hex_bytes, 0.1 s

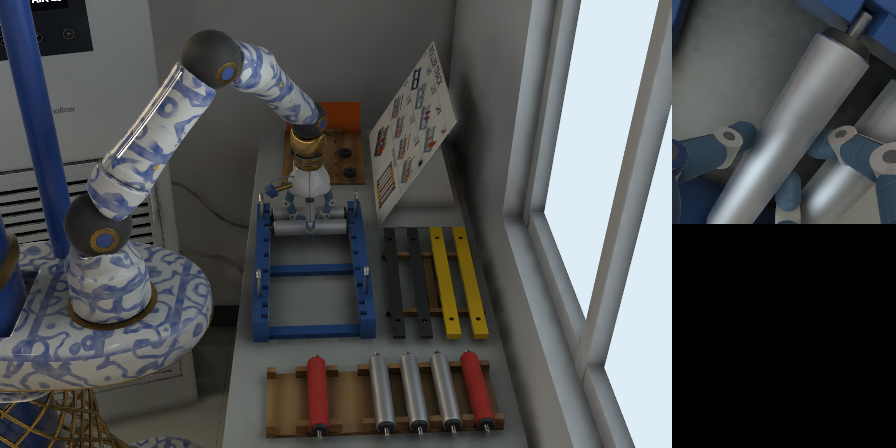R -51 1027 1481, 0 100 0, -5 0 100, 33, tips 0 -29 147, 18 14 145, -18 14 145. Base. Camera 1071, 0 57 82, 100 0 0

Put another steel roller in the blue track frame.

800800800800800800DD88007BF8108408268137C0826813800800800
